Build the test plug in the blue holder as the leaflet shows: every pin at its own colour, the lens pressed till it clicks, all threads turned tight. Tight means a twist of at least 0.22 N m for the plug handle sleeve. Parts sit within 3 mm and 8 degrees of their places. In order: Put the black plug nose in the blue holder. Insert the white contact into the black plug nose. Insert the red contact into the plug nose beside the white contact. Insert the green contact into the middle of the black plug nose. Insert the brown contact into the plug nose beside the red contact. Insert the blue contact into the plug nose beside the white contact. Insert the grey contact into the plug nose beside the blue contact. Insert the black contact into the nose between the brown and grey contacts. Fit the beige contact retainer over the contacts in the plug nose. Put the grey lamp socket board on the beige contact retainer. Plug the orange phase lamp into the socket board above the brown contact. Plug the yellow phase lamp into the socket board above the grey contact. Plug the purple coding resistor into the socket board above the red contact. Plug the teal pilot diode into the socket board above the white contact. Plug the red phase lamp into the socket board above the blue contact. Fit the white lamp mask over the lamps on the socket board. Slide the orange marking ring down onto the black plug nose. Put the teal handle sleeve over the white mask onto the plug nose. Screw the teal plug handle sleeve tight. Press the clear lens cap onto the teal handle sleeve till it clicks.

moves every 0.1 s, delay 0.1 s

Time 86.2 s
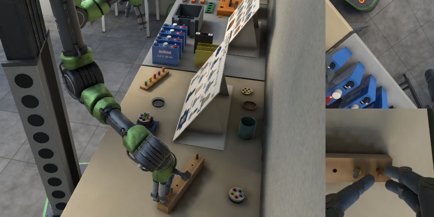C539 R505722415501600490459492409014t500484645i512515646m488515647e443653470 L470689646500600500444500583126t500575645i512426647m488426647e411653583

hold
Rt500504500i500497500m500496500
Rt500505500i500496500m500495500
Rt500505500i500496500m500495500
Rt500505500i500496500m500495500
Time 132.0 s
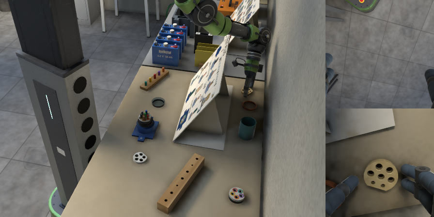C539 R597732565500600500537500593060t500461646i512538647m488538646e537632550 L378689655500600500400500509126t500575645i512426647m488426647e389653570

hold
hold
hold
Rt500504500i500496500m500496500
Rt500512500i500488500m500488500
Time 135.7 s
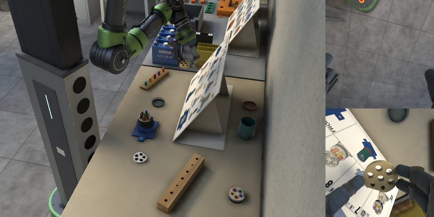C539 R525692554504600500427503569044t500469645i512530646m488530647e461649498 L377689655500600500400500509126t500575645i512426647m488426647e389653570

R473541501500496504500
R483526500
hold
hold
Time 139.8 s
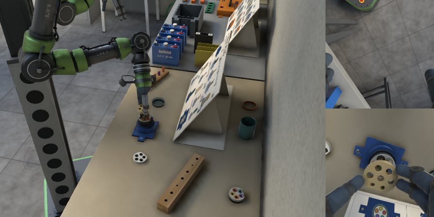C539 R487707503500600500483500599044t500469645i512530646m488530647e405647486 L441689668500600500428500569126t500575645i512426647m488426647e397653594

R500509502
R500509501
R500510500
R500510500
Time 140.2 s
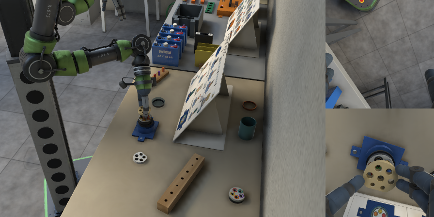C539 R487710504501600500484500599044t500469645i512530646m488530647e406647485 L441689668500600500428500569126t500575645i512426647m488426647e397653594

R499511500
R499511500
R500511500
R500509499
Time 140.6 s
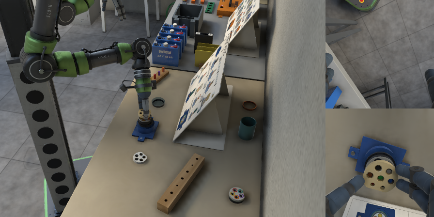C539 R487713504501600500484500599044t500469645i512530646m488530647e406647486 L441689668500600500428500569126t500575645i512426647m488426647e397653594

R500507499
hold
hold
R499501500
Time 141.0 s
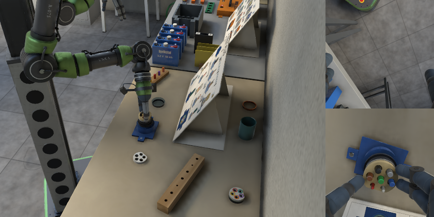C539 R487716504501600500484500599044t500469645i512530646m488530647e406648486 L441689668500600500428500569126t500575645i512426647m488426647e397653594

hold
hold
hold
hold
hold
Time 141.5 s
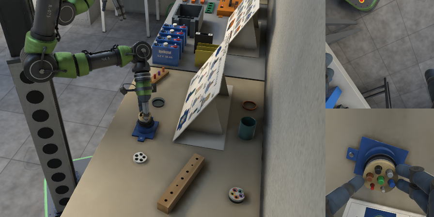C539 R487716504501600500484500599044t500469645i512530646m488530647e406647486 L441689668500600500428500569126t500575645i512426647m488426647e397653594

hold
hold
hold
hold
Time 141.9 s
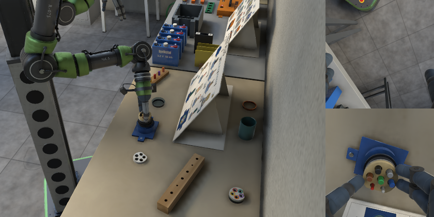C539 R487716504501600500484500599044t500469645i512530646m488530647e406647486 L441689668500600500428500569126t500575645i512426647m488426647e397653594

hold
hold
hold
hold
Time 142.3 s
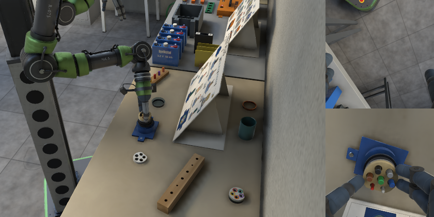C539 R487716504501600500484500599044t500469645i512530646m488530647e406647486 L441689668500600500428500569126t500575645i512426647m488426647e397653594

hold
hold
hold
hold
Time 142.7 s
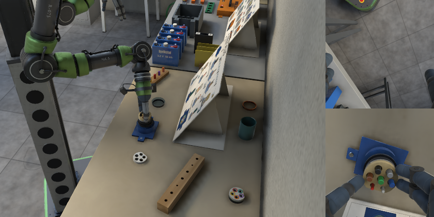C539 R487716504501600500484500599044t500469645i512530646m488530646e406647486 L441689668500600500428500569126t500575645i512426647m488426647e397653594

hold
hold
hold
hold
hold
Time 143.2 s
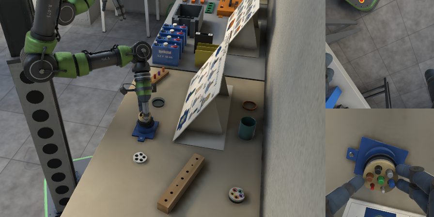C539 R487716504501600500484500599044t500469645i512530646m488530646e406647486 L441689668500600500428500569126t500575645i512426647m488426647e397653594

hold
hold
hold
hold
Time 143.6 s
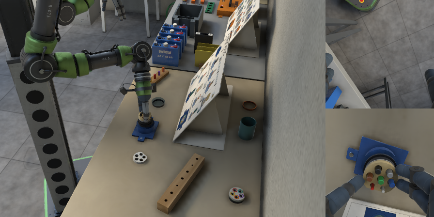C539 R487716504501600500484500599044t500469645i512530646m488530647e406647486 L441689668500600500428500569126t500575645i512426647m488426647e397653594

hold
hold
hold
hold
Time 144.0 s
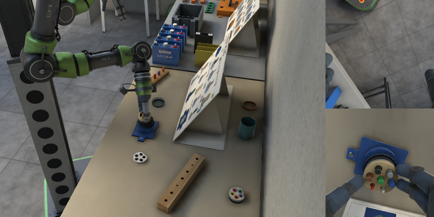C539 R487716504501600500484500599044t500469645i512530646m488530646e406647486 L441689668500600500428500569126t500575645i512426647m488426647e397653594

Rt500504499i500497499m500496499
Rt500499500i500499500m500499500
Rt500498500i500502500m500502500
Rt500498500i500503500m500503500
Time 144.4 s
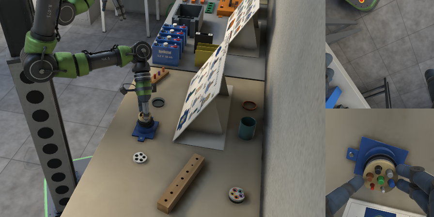C539 R487716504501600500484500599045t500469645i512531646m488530646e406647486 L441689668500600500428500569126t500575645i512426647m488426647e397653594

Rt500497500i500504500m500504500
Rt500494500i500506500m500506500
hold
hold
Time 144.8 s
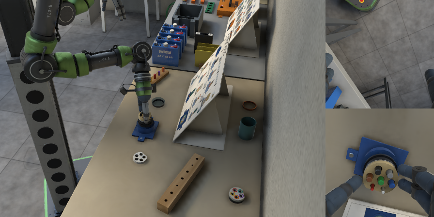C539 R487717504501600500484500599052t500465645i512534646m488534647e406647486 L441689668500600500428500569126t500575645i512426647m488426647e397653594

hold
hold
R500494500
R500485500
R503477495
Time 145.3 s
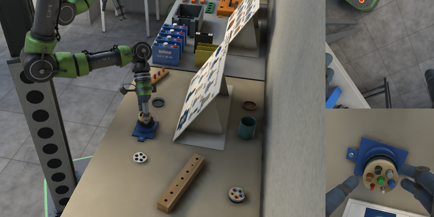C539 R487716504501600500484500599059t500461645i512537646m488537646e406647486 L441689668500600500428500569126t500575645i512426647m488426647e397653594

R509474488500499500500
R520477475500498500500
R533484461500496500500
R542492449500495501500
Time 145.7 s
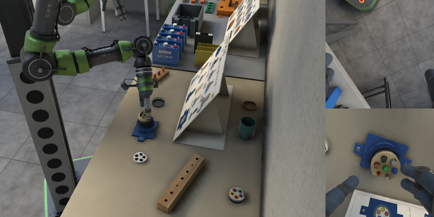C539 R490709501501600501483499599059t500461645i512537646m488537646e405648489 L441689668500600500428500569126t500575645i512426647m488426647e397653594

R547498442500494500500
R550503439499493500500
R551507438499493500500
R551510439499493500500
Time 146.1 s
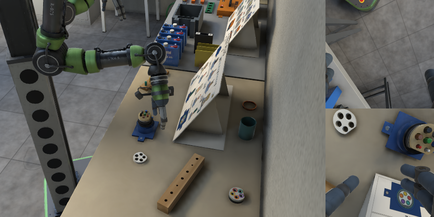C539 R504707484500600502477498597059t500461645i512538646m488537646e414651501 L441689668500600500428500569126t500575645i512426647m488426647e397653594

R551511440499494499500
R552512441499494499500
R553513442499494499500
R555514444499494499500
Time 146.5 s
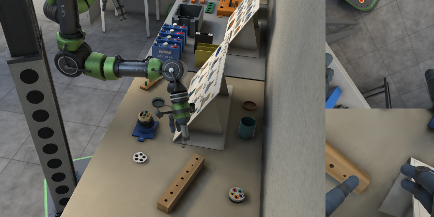C539 R520711465499600502470498595059t500461645i512538646m488537646e432654503 L441689668500600500428500569126t500575645i512426647m488426647e397653594

R556515445499494499500
R556515446499494499500
R556515447499494499500
R556515448499494499500
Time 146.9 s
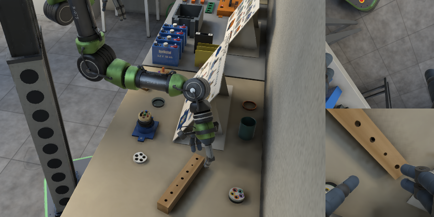C539 R538716447500600501464499593059t500461645i512538646m488537646e452653495 L441689668500600500428500569126t500575645i512426647m488426647e397653594

R555515448499494499500
R550514453499495500500
R542511462500496500500
R530508474500497499500
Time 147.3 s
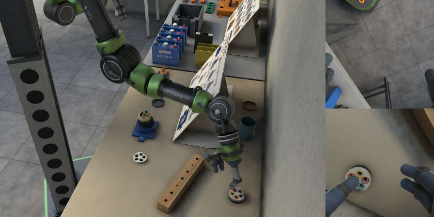C539 R556721430499600500458499591059t500461645i512538646m488537646e473646483 L441689668500600500428500569126t500575645i512426647m488426647e397653594

hold
R506501495
R501499499
hold
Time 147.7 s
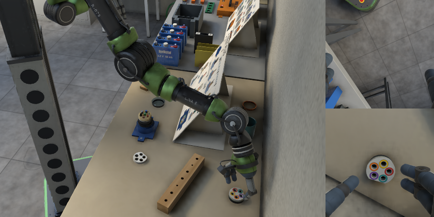C539 R564723423500600501455499590059t500461645i512538646m488537646e483640477 L441689668500600500428500569126t500575645i512426647m488426647e397653594

hold
R499507501
R499516502499499500500
R499522502
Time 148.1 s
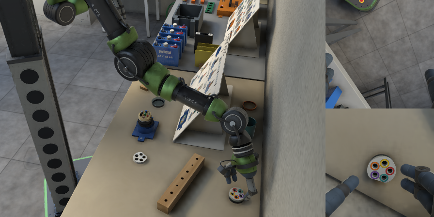C539 R564724423500600500456500590059t500461645i512538646m488537646e484640477 L441689668500600500428500569126t500575645i512426647m488426647e397653594

R498523502
R499516501500500500500
hold
hold
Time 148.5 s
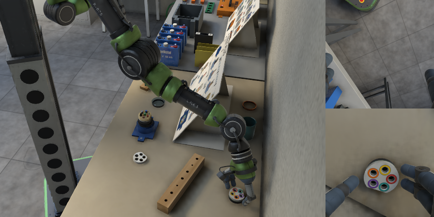C539 R564731423500600500455500589059t500461645i512538646m488537646e487638475 L441689668500600500428500569126t500575645i512426647m488426647e397653594

hold
hold
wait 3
R498498501
hold
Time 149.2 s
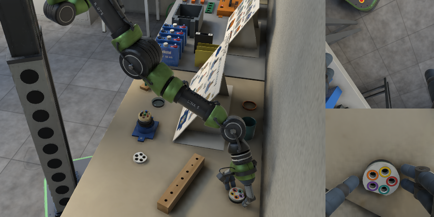C539 R564732423500600500455500589059t500461645i512538646m488537646e488637475 L441689668500600500428500569126t500575645i512426647m488426647e397653594

hold
hold
hold
R499499500t500508500i500492500m500492500
Rt500502500i500499500m500499500
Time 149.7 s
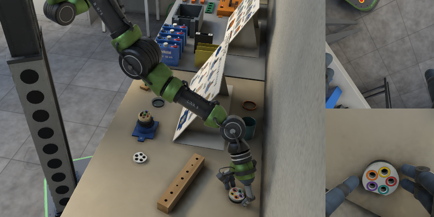C539 R564731423500600500455500589059t500462645i512537646m488537646e487637475 L441689668500600500428500569126t500575645i512426647m488426647e397653594

Rt500505500i500496500m500496500
Rt500504500i500495500m500495500
Ri500495500m500495500
Rt500505500i500495500m500495500
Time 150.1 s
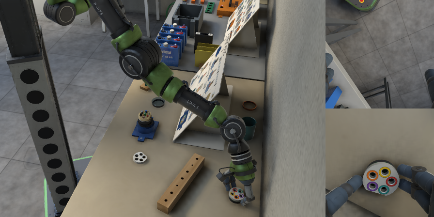C539 R564732423500600500455500589047t500468645i512532647m488532647e487637475 L441689668500600500428500569126t500575645i512426647m488426647e397653594

Rt500500501i500500501m500499500
Rt500503499i500498499m500497499
Rt500507499i500495499m500495499
Rt500509497i500493498m500493498
R499494501t500509498m500493499
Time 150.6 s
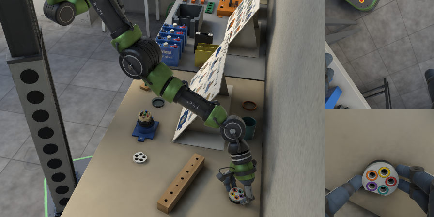C539 R564732423500600500455500589045t500469645i512530646m488531647e487637475 L441689668500600500428500569126t500575645i512426647m488426647e397653594

R498484501i500493499m500492499
R492476507500501500500
R481471517500502500500
R467471530500503500500
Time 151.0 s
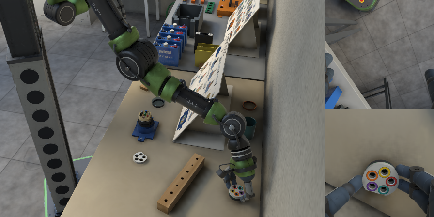C539 R563727424500600500456500590044t500469645i512530646m488530647e485639477 L441689668500600500428500569126t500575645i512426647m488426647e397653594

R456472541500504500500
R449475548500504500500
R446477550500505500500
R445479552501505501500
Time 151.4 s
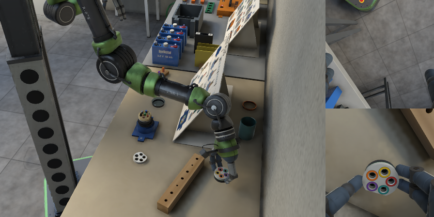C539 R550718437500600499459501591044t500469645i512530647m488530647e467649487 L441689668500600500428500569126t500575645i512426647m488426647e397653594

R444481552501505501500
R444482552501505501500
R445483553501505500500
R445484553501506500500
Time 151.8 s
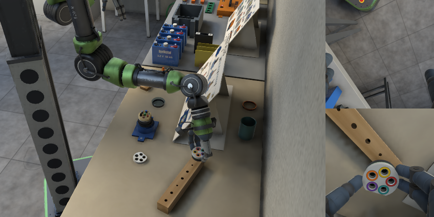C539 R532712453500600500464500593044t500469645i512530647m488530647e447654498 L441689668500600500428500569126t500575645i512426647m488426647e397653594

R446485554501506501500
R447487555500506501500
R448488555500506501500
R448489556500506501500
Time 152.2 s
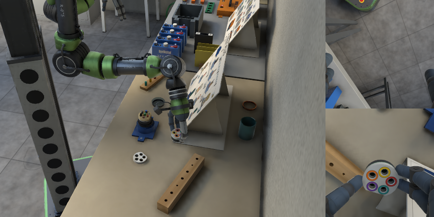C539 R516708471500600500470500596044t500469645i512530647m488530647e428654503 L441689668500600500428500569126t500575645i512426647m488426647e397653594

R448491557501506500500
R449493557501506500500
R449496556501506500500
R454499551500505500500
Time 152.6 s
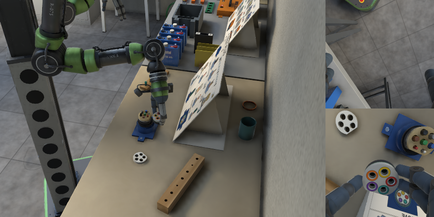C539 R499705490500600500477500597044t500469645i512530647m488530647e411650499 L441689668500600500428500569126t500575645i512426647m488426647e397653594

R461502542500504500500
R473502529500503501500
R484502516
hold
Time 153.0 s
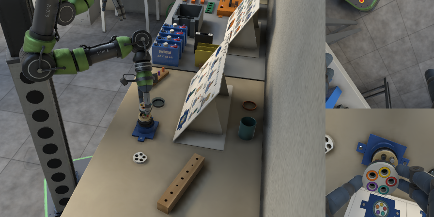C539 R488705503500600499481501598044t500469645i512530647m488530647e405647487 L441689668500600500428500569126t500575645i512426647m488426647e397653594

hold
hold
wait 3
R500501500
hold
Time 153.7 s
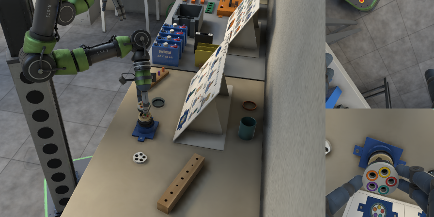C539 R486705504499600500482500598044t500469645i512530647m488530647e406647485 L441689668500600500428500569126t500575645i512426647m488426647e397653594

hold
hold
R500503500500500499500
R500506500501500499500
R500510500
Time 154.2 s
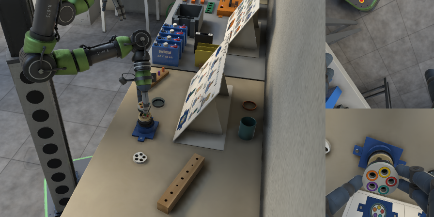C539 R487705504499600500482500598044t500469645i512530647m488530647e406647485 L441689668500600500428500569126t500575645i512426647m488426647e397653594

R499511500501500499500
R499511500
R499510500
R500510499
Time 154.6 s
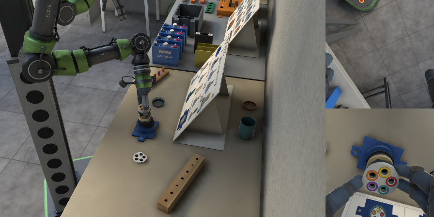C539 R487709504500600501482499598044t500469645i512530647m488530647e405647485 L441689668500600500428500569126t500575645i512426647m488426647e397653594

R500509499
R500508500
R500507500
hold
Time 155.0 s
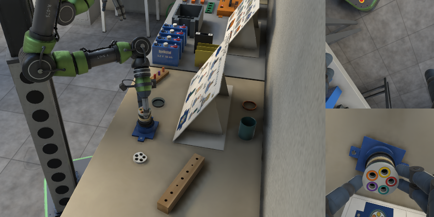C539 R487712504500600501482499598044t500469645i512530647m488530647e405647485 L441689668500600500428500569126t500575645i512426647m488426647e397653594

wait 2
Rt500506499i500495499m500494499
Rt500502500i500498500m500498500
Rt500499500i500501500m500501500
Rt500498500i500502500m500502500
Rt500497500i500504500m500504500
Rt500496500i500505500m500504500
